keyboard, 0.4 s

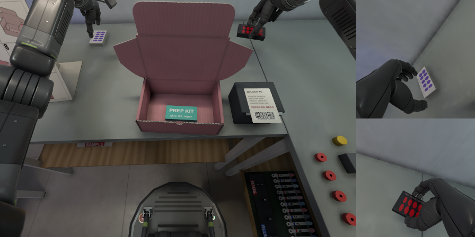R 253 309 513, -25 97 6, 22 0 98, 51, tips 16 12 125, 24 78 125, 6 78 125, -10 43 56, -22 42 51. L -331 354 591, -34 94 2, -1 2 -100, 65, tips 15 -7 125, 21 -87 126, 4 -86 125, -12 -86 122, -28 -90 109. Base. Head 0 50. Camera 1210, 0 88 47, 100 0 0

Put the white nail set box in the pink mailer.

R> x15 L> a16 f28 w36 z31 thumb 0 16 -4 index 0 -16 -4 middle 0 -17 -2 ring 0 -17 -3 little 1 -10 -6
